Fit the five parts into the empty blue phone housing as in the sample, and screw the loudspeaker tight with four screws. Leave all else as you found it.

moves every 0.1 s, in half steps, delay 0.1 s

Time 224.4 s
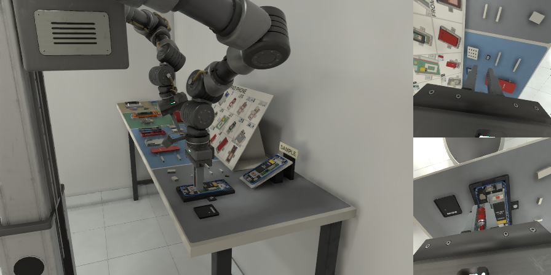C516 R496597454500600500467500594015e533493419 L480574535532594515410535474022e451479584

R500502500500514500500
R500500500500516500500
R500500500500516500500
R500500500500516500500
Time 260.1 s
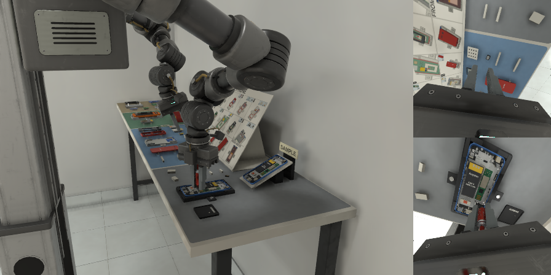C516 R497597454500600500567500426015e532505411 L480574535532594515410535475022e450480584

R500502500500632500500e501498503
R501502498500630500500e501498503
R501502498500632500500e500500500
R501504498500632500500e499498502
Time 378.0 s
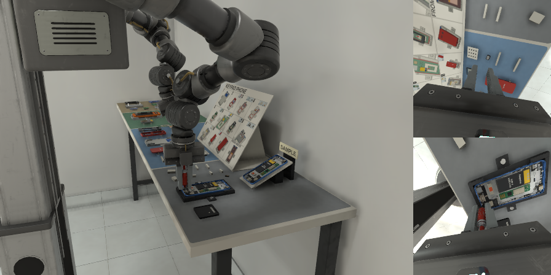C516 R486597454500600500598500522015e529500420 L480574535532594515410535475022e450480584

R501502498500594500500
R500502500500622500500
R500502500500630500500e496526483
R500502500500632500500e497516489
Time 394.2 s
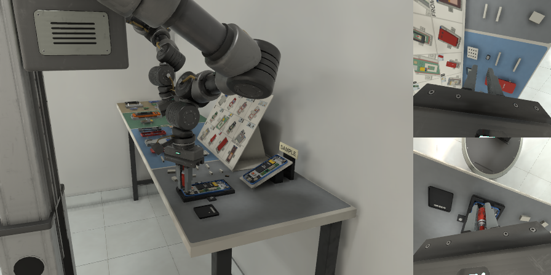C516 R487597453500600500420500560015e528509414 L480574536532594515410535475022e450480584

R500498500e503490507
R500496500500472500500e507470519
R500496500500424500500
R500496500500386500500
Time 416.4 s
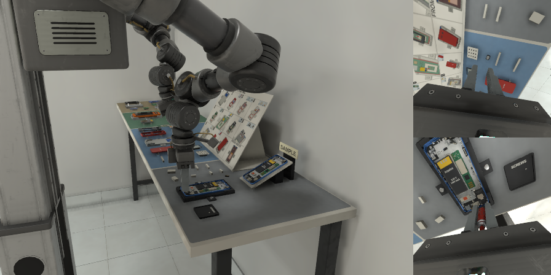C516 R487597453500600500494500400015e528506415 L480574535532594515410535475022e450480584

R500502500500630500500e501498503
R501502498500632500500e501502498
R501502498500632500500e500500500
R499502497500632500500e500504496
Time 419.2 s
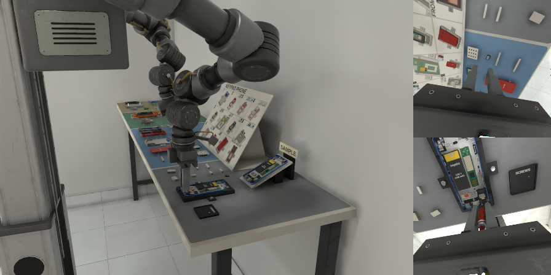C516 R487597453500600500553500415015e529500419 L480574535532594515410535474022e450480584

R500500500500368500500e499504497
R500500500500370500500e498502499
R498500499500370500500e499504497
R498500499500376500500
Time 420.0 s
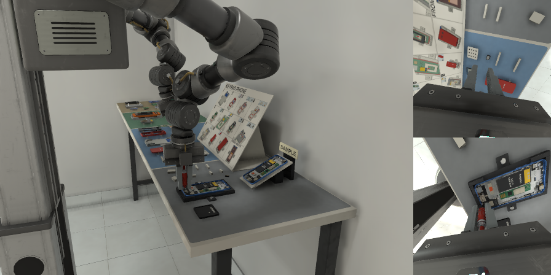C516 R486597454500600500597500523015e529500420 L480574536532594515410535474022e450480584

R501506498500550500500
R501504498500594500500
R501504498500622500500
R501504498500630500500e496518488
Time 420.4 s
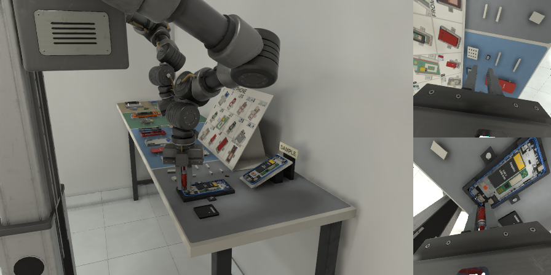C516 R486597453500600500596500472015e529505416 L480574535532594515410535475022e450480584

R501504498500632500500e497512493
R501506498500634500500e500502500
R501506498500632500500e498506499
R501506498500632500500e499500502
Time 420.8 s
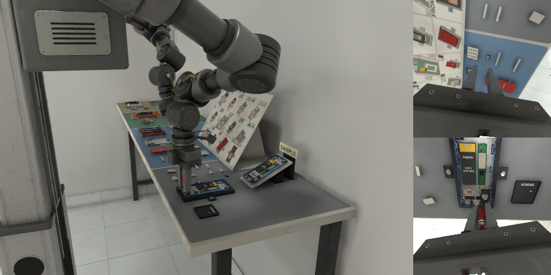C516 R487597453500600500538500408015e528506415 L480574535532594515410535475022e450480584

R501506498500632500500e498506496
R501506498500634500500e498502499
R501506498500634500500e498502499
R501506498500632500500e500502500
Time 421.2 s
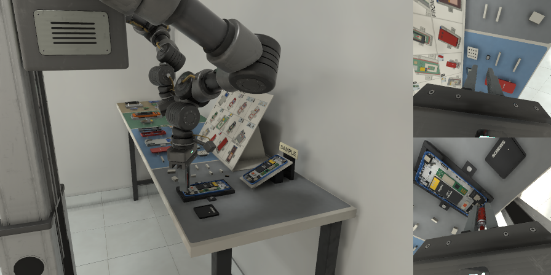C516 R487597453500600500452500412015e528506415 L480574535532594515410535475022e450480584

R501506498500632500500e498504499
R501506498500632500500e499506497
R501506498500634500500e500500500
R499506497500634500500e499506497
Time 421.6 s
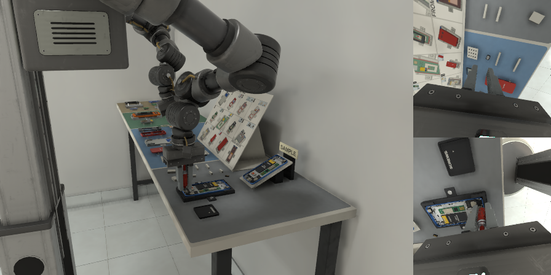C516 R487597453500600500402500481015e528506415 L480574535532594515410535475022e450480584

R499506497500634500500
R499506497500626500500e496518488
R501506498502582501500
R501506498500536500500
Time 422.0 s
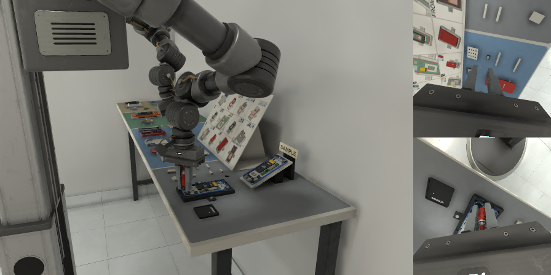C516 R486597453500600500417500556015e528508414 L480574535532594515410535475022e450480584

hold
hold
hold
R501500498
R501496498500492500500
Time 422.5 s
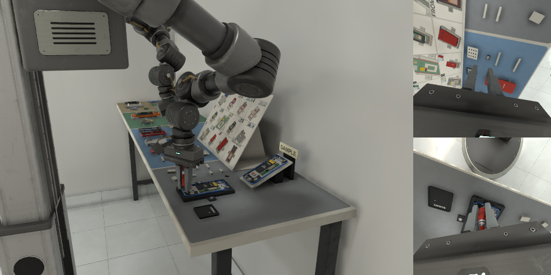C516 R486597453500600500419500559015e528508414 L480574535532594515410535475022e450480584

R501496498500452500500
R498496499499406502500
R498498499499376502500e507464523
R500498500500370500500
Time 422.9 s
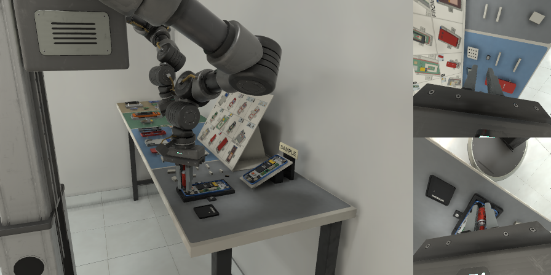C516 R487597453500600500402500521015e529505416 L480574535532594515410535475022e450480584

R502500501500368500500
R500500500500370500500e501486510
R500500500500370500500e501496503
R500500500500370500500e500502500
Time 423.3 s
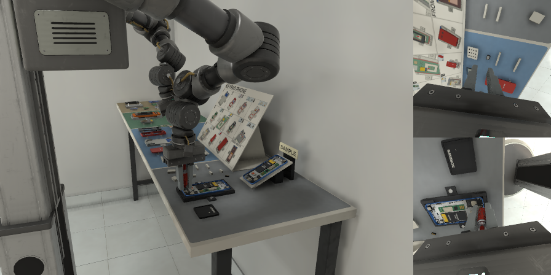C516 R487597453500600500422500438015e529501419 L480574536532594515410535475022e450480584

R500500500500368500500e499498502
R500500500500370500500e499498502
R500498500500368500500e498502499
R500500500500368500500e499500502
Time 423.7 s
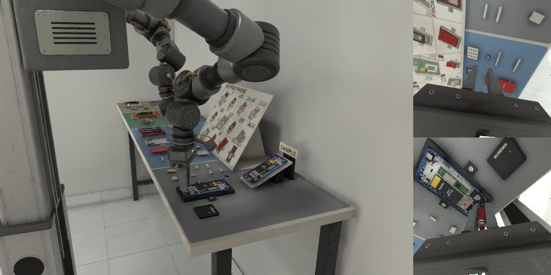C516 R487597453500600500499500400015e529500419 L480574535532594515410535475022e450480584

R500500500500368500500e499504497
R500500500501368498500
R500500500500368500500e500502500
R500498500500370500500e500500500
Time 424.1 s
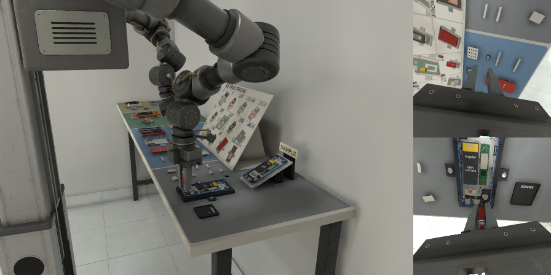C516 R487597453500600500578500437015e529500420 L480574535532594515410535475022e450480584

R498500499500370500500e500506496
R498500499500378500500e500500500
R498500499500418500500
R500500500500464500500
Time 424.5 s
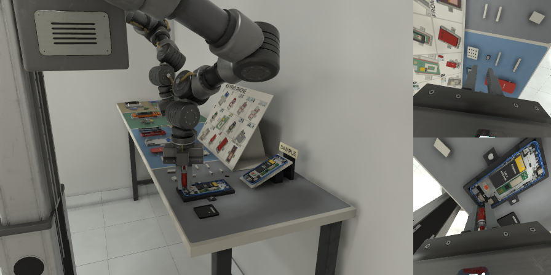C516 R486597453500600500599500516015e529500419 L480574535532594515410535474022e450480584

R500502500
R500506500500510500500
R500504500500550500500
R500504500500596500500
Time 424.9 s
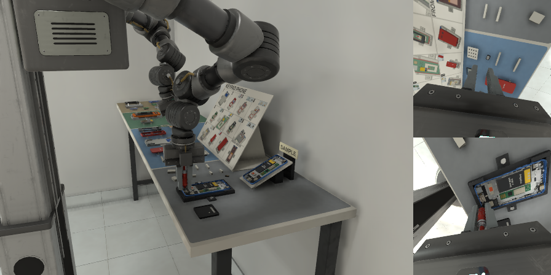C516 R486597453500600500598500519015e529501419 L480574535532594515410535475022e450480584

R501504498500624500500
R501504498500630500500e495528481
R501504498500630500500e496518488
R501506498500632500500e498506496
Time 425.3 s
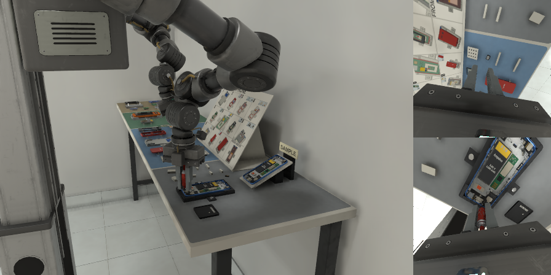C516 R487597454500600500582500442015e528506415 L480574535532594515410535475022e450480584

R501506498500634500500e498506496
R501506498500634500500e500500500
R501506498500632500500e498504499
R501506498500632500500e502498501
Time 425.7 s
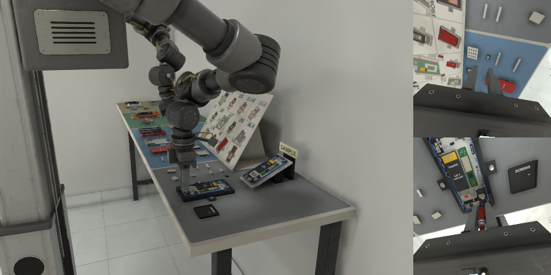C516 R487597454500600500506500400015e528506415 L480574535532594515410535474022e450480584

R501506498500632500500e499506497
R501506498500632500500e501502498
R501506498500632500500e499504497
R501506498500632500500e499502497
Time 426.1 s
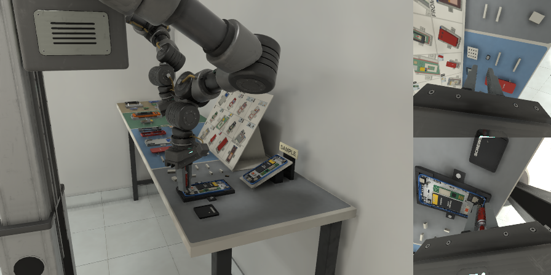C516 R487597453500600500426500432015e528506416 L480574535532594515410535475022e450480584

R499506497500634500500e499504497
R499506497500632500500e500504496
R499506497502634501500
R501506498502624501500e497518486
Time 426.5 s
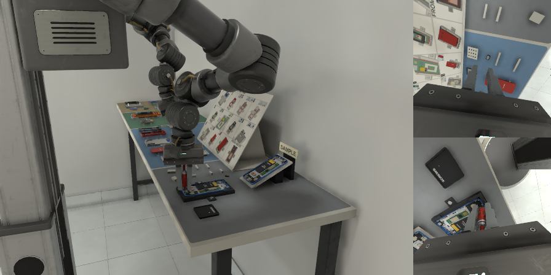C516 R486597453500600500401500515015e528507415 L480574535532594515410535475022e450480584

R501506498499584502500
R501506498499536502500
hold
hold
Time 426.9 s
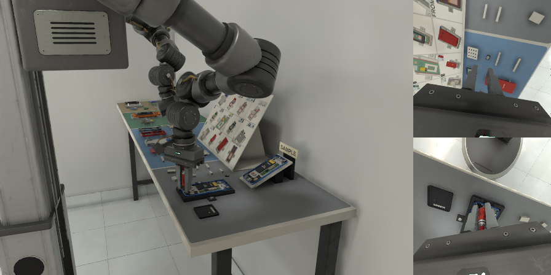C516 R486597453500600500419500559015e528509414 L480574535532594515410535475022e450480584

R501500498
R501496498500492500500
R501496498500452500500e506480513
R498496499500406500500
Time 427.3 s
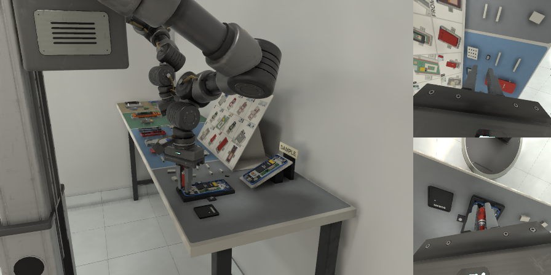C516 R487597453500600500417500555015e528507414 L480574535532594515410535475022e450480584

R500498500498378499500
R500498500498370499500
R500500500500368500500
R500500500500368500500e503482511
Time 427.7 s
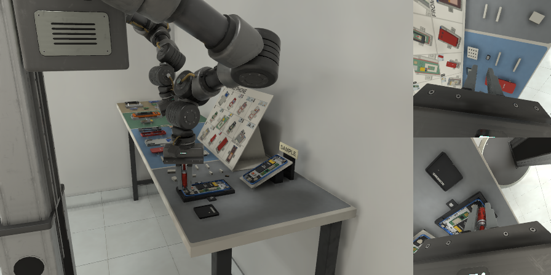C516 R487597453500600500403500478015e529501419 L480574535532594515410535475022e450480584

R501500498500368500500e501492503
R501500498500368500500e499498502
R500500500500368500500e499504497
R500500500500368500500e499500502
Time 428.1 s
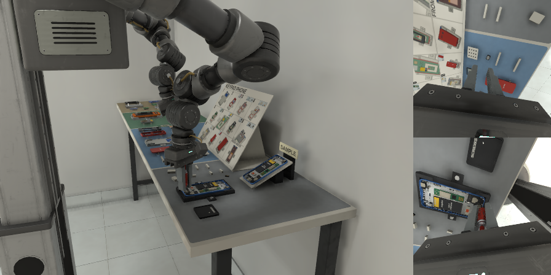C516 R487597453500600500456500410015e529500419 L480574535532594515410535474022e450480584

R500498500500368500500e499504497
R500500500500368500500
R500500500500368500500e500500500
R500500500500370500500e499500502
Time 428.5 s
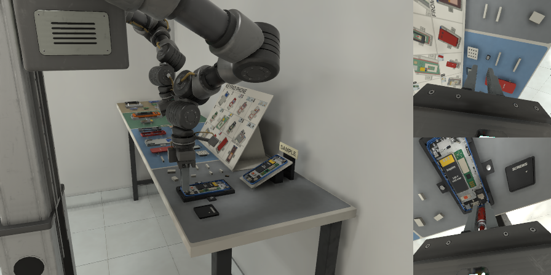C516 R487597453500600500543500410015e529500420 L480574535532594515410535475022e450480584

R500500500500370500500e499506497
R500500500500370500500e499504497
R498498499500368500500e500500500
R498500499500376500500e499498502
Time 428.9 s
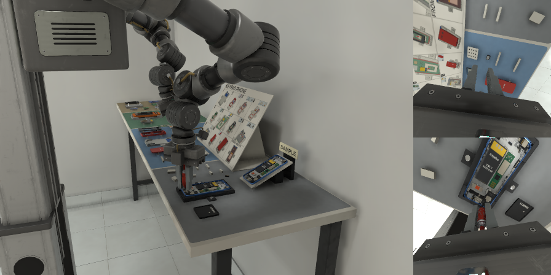C516 R487597453500600500597500476015e529500419 L480574535532594515410535475022e450480584

R498500499500418500500
R500500500
R500502500
R500504500500510500500
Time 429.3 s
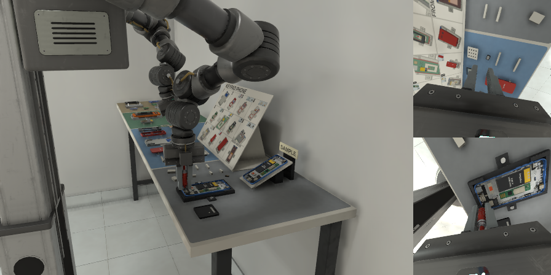C516 R486597453500600500597500524015e529500420 L480574535532594515410535475022e450480584

R500506500500550500500
R500504500500594500500
R500504500500622500500
R501504498500632500500e497526482
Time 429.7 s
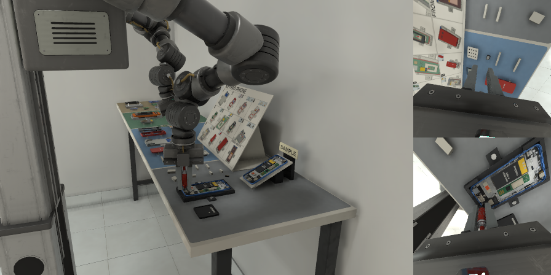C516 R486597453500600500599500483015e529504417 L480574535532594515410535475022e450480584

R501504498501634498500e497516489
R501504498501632498500e498506496
R501504498500634500500e498506496
R501504498500634500500e502498501
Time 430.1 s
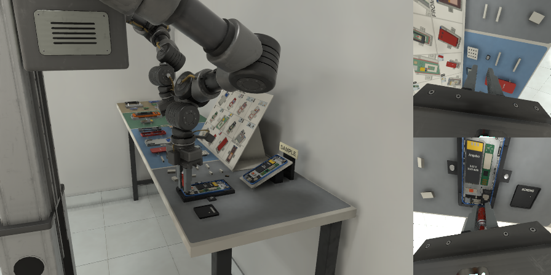C516 R487597453501600500549500413015e528506415 L480574535532594515410535475022e450480584

R501504498500634500500e499506497
R501504498500632500500e500502500
R501504498500632500500e500504496
R501504498500634500500e500498500
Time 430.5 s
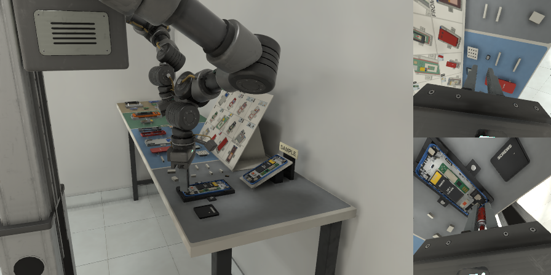C516 R487597453500600500463500407015e528506415 L480574535532594515410535475022e450480584

R501504498500634500500e499506494
R501504498500634500500e501502498
R501504498500634500500e501502498
R501504498500632500500e500500500
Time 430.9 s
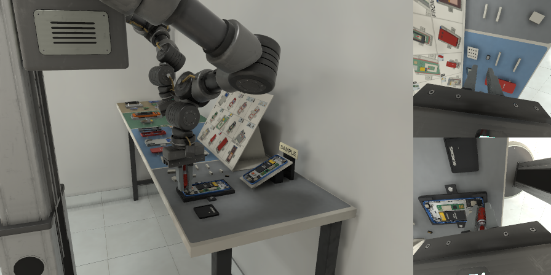C516 R487597453500600500404500471015e528506415 L480574535532594515410535474022e450480584

R501504498500632500500
R501504498500624500500e495522485
R501504498500584500500
R501504498500538500500
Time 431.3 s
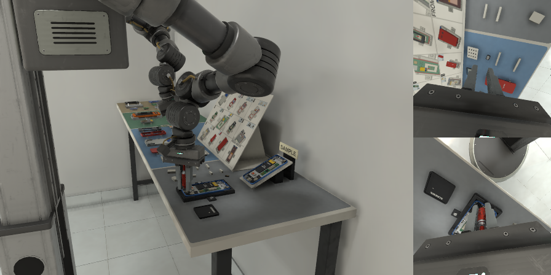C516 R486597453500600500415500552015e528509414 L480574535532594515410535474022e450480584

hold
hold
R501500498
R501496498500492500500e507480511
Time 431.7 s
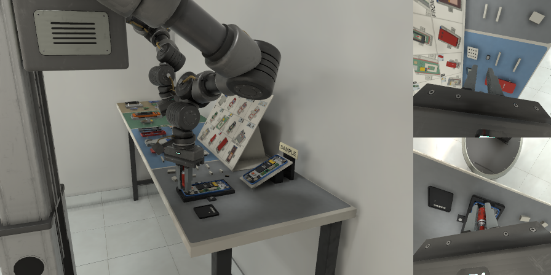C516 R487597453500600500419500559015e528509413 L480574535532594515410535475022e450480584

R501496498500452500500e510462522
R500496500500404500500
R500498500500376500500
R500498500500370500500
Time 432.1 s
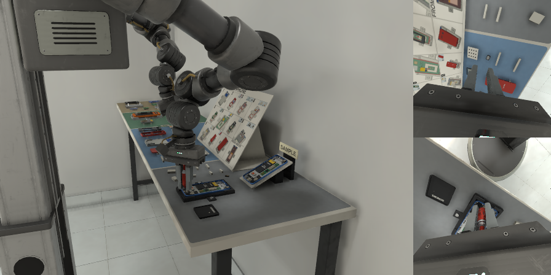C516 R487597453500600500402500521015e529503418 L480574535532594515410535475022e450480584

R498500499500368500500e502480515
R501500498500370500500e500494504
R500500500500368500500e499500502
R502498501498370499500e499506497
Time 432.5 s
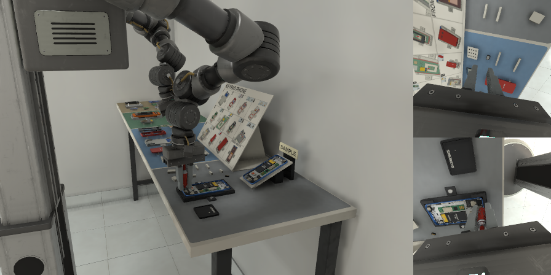C516 R487597453500600500422500438015e529500419 L480574535532594515410535475022e450480584

R500500500498368499500
R500500500500370500500e499504497
R500500500500368500500
R500500500500368500500e500504496
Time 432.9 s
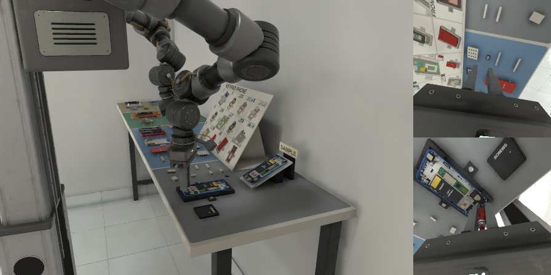C516 R487597453500600500499500400015e529500419 L480574536532594515410535475022e450480584

R500498500500368500500e499502497
R498500499500368500500e500504496
R500500500500368500500e499504497
R500500500500370500500e499500502
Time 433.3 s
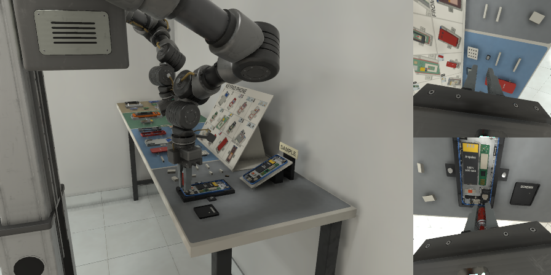C516 R487597453500600500578500437015e529501419 L480574535532594515410535474022e450480584

R500500500500370500500e500500500
R498500499500376500500e501496503
R498500499500418500500
hold
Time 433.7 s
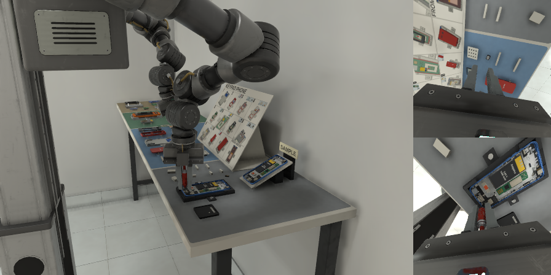C516 R487597453500600500599500517015e529500420 L480574535532594515410535475022e450480584

R500502500
R500504500500510500500
R500504500500550500500
R500502500500594500500
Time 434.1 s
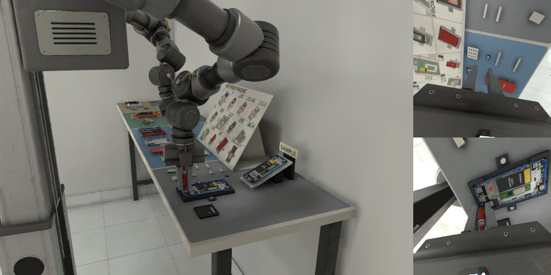C516 R487597453500600500598500518015e529501419 L480574535532594515410535475022e450480584

R500502500500622500500e497526482
R501502498500620500500
R501502498500582500500
hold
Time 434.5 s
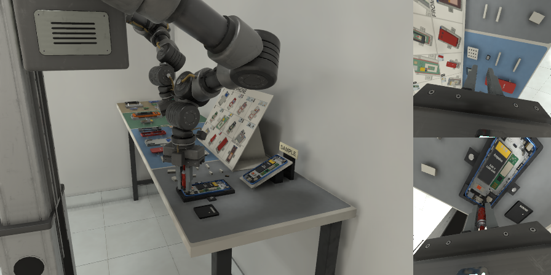C516 R487597453500600500584500446015e528506416 L480574535532594515410535475022e450480584

R500502500500508500500
hold
hold
R500502500500548500500e500500500
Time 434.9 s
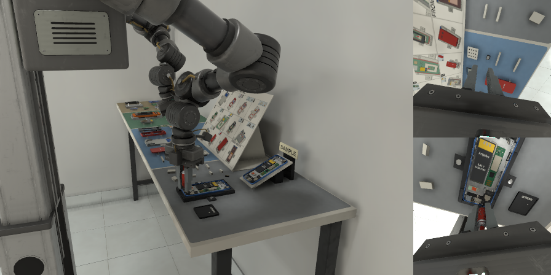C516 R487597453500600500579500439015e528506416 L480574535532594515410535475022e450480584

R501502498500598500500e500500500
R501502498500626500500e501502498
R501502498500630500500e499504497
R501502498500632500500e499498502
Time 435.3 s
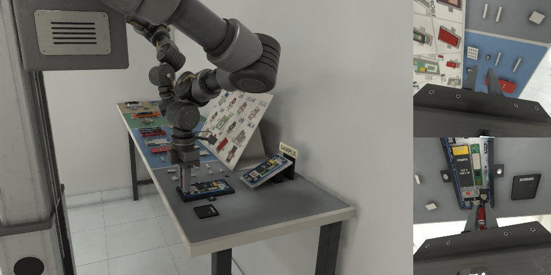C516 R487597453500600500528500404015e528506415 L480574535532594515410535474022e450480584

R501502498500624500500e500500500
R501502498500580500500
R501502498500534500500
hold
